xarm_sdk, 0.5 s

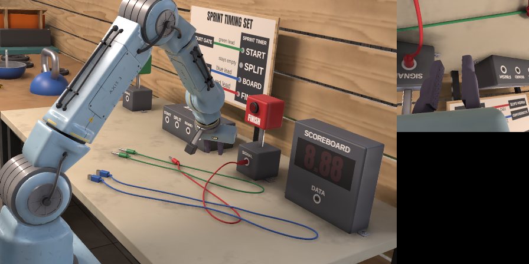R 610 165 78, 38 27 -88, -60 80 -1, 26. Base. Camera -223 -891 552, 57 76 -30, 81 -58 8
arm.set_servo_cartesian([609.8, 164.6, 77.9, -179.4, 27.8, -142.7])
arm.set_gripper_position(303)
base.move(0.0, 0.0, 0.0)

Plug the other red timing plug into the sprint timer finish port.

arm.set_servo_cartesian([578.5, 200.3, 59.6, -179.7, 28.0, -113.3])
